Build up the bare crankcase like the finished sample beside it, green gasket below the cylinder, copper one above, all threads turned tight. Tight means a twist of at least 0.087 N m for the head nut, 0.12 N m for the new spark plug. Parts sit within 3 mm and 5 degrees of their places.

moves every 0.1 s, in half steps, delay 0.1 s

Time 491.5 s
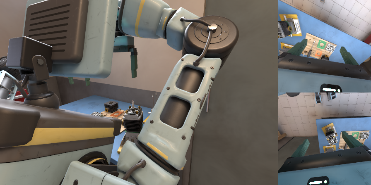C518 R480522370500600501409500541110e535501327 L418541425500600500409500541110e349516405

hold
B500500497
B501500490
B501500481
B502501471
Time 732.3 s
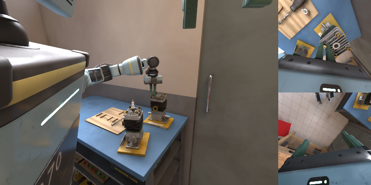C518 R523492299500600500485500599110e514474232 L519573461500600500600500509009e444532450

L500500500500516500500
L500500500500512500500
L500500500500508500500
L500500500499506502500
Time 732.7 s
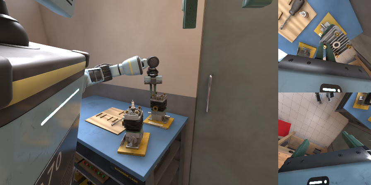C518 R523492299500600500485500599110e514474232 L519573461500600500600500499009e443532450

L500500500500500500500
hold
hold
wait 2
L500500500500500500513
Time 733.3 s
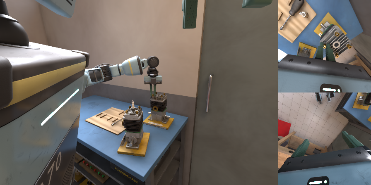C518 R523492299500600500485500599110e514474232 L519573461500600500600500499009e443532450

hold
hold
hold
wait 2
L504476500500498500500
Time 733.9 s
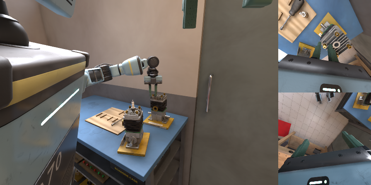C518 R523492299500600500485500599110e514474232 L519573461500600500600500499022e443532450

L511452502500494500500
L535450507500486500500
L562464513500476500500
L577486515500470500500
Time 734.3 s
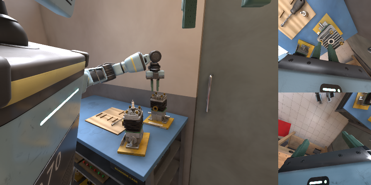C518 R523492299501600500485500599110e514474232 L526563463500600500599500510022e454531447

L577508515500468500500
L554532510502478501500
L527546506502488501500
L507542504
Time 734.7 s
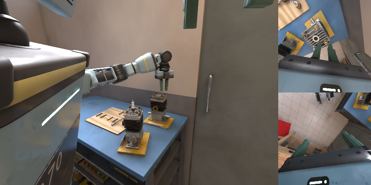C518 R523492299500600500485500599110e514474232 L538568465500600500596500527022e467533442

L502530501
L500516500
hold
hold
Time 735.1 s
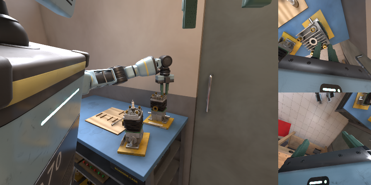C518 R523492299501600500485500599110e514474232 L538573465500600500596500527022e466534442

hold
L500500500500500500478
hold
hold
hold
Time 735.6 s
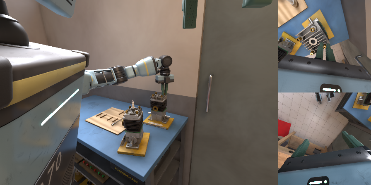C518 R523492299500600500485500599110e514474232 L538573465500600500596500527009e466534442

L500500500
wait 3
L500500500500506500500
L500500500500514500500
L500500500500516500500
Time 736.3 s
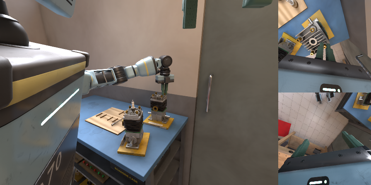C518 R523492299500600500485500599110e514474232 L538573465500600500597500523009e466534442

L500500500500516500500
L500500500500512500500
L500500500500508500500
L500500500500508500500
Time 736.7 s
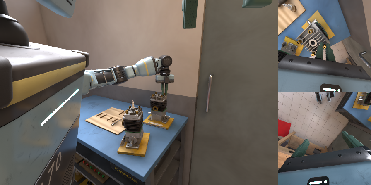C518 R523492299500600500485500599110e514474232 L538573465500600500599500514009e466534442

L500500500500508500500
L500500500500506500500
L500500500500506500500
L500500500500498500500
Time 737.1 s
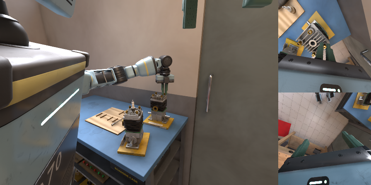C518 R523492299500600500485500599110e514474232 L538573465500600500599500511010e466534442

hold
hold
hold
hold
L500500500500500500513
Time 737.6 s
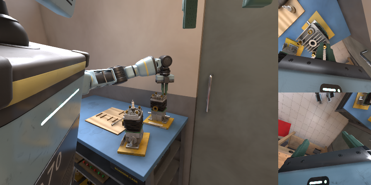C518 R523492299501600500485500599110e514474232 L538573465500600500599500512009e466534442

hold
hold
hold
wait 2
L500474500
